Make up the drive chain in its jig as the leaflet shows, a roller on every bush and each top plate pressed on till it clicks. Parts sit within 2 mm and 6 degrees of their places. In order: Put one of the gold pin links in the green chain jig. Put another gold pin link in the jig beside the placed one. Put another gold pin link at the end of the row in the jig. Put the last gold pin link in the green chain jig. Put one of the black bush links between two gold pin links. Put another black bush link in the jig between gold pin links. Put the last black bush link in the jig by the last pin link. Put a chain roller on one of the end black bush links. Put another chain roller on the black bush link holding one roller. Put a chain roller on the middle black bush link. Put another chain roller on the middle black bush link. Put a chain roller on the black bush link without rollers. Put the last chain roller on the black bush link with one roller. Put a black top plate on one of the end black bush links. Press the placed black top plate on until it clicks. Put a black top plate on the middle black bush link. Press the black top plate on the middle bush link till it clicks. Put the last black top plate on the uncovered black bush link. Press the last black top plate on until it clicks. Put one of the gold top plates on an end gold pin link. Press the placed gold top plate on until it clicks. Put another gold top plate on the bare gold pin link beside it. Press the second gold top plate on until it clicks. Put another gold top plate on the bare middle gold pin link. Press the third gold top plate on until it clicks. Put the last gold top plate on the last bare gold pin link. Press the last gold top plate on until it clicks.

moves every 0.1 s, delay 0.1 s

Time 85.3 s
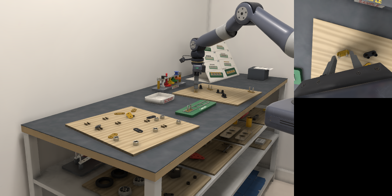C514 R569586645500600500514500599043e613489583

R500502500
hold
hold
R501499499500500500460
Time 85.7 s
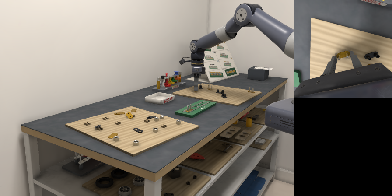C514 R569587645500600500514500599043e613490584

R501499499500500500460
R501499499500500500460
R501499500500500500467
hold
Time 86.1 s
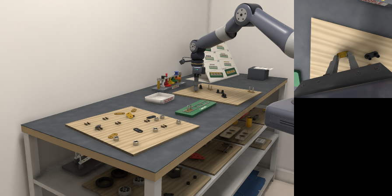C514 R569587645500600500514500599031e613490584

hold
hold
R501493499
R501486498
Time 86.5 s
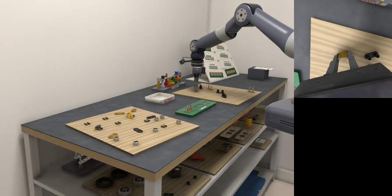C514 R569587645500600500514500599030e613490584

R500479494
R498477487500501501500
R495481473500503502500
R492487459500505503500
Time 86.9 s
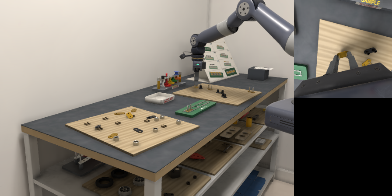C514 R568578639499600500516500599030e614481578

R491493452501507504500
R491497450501509505500
R491499450501509506500
R490498449501509506500
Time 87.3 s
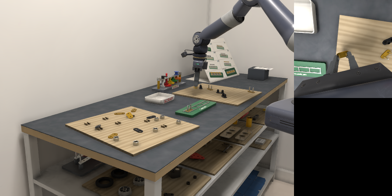C514 R565577620493600502527500596030e614470569

R490498449502509505500
R491499449502509505500
R491499450502509505500
R491498450502509505500
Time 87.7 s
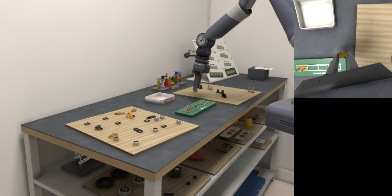C514 R562577598486599507539499592030e615460556

R490498450502509505500
R491499450502509505500
R491502451502509504500
R492505454502508504500
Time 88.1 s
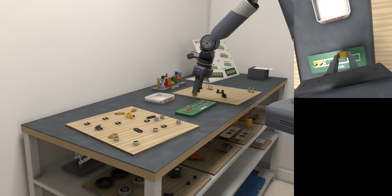C514 R558577576480597513552499585030e615454544

R494510464501505503500
R496515473500503502500
R498515485
R500511495
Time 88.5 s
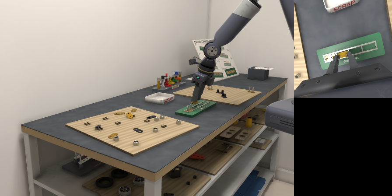C514 R556582562478596516558500581030e612454536

hold
hold
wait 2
R501500501
hold
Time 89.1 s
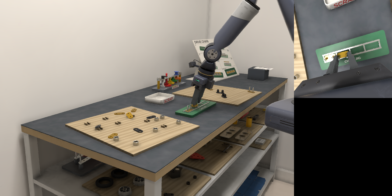C514 R556584561478596516558500581030e609455536

hold
hold
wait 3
R501501501501500500500
R501504501501501500500
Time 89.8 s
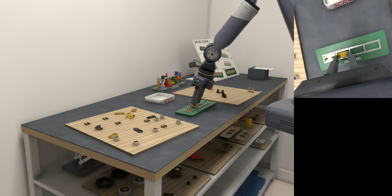C514 R556584562478596516558500581030e609455536

R501504500
R501503500499500499500
R502503501496500493500
R501502501491500488500
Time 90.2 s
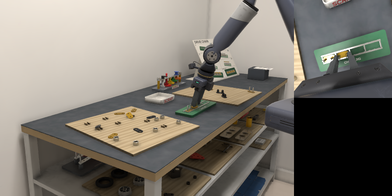C514 R556586562480597516559499581030e608456537

R500502501489500486500
R500502501489500487500
R501501501493500492500
R501500501498500497500
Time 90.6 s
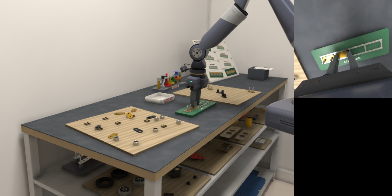C514 R555586562500600501558499581030e603461541

hold
hold
R501500500500500500510
R501500500500500500506
